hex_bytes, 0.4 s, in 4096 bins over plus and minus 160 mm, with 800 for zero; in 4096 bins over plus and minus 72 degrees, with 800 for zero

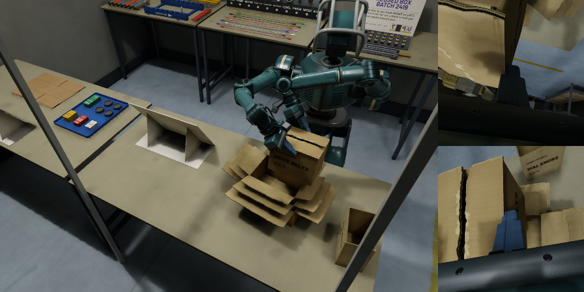R 240 807 803, 66 73 -17, -41 16 -90, 0. L 318 808 919, 44 73 -51, 64 14 76, 0. Base. Camera 1170, -3 69 72, 100 4 0

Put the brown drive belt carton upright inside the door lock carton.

800800800800800800FF0800800800800800800FF785B76D7B0
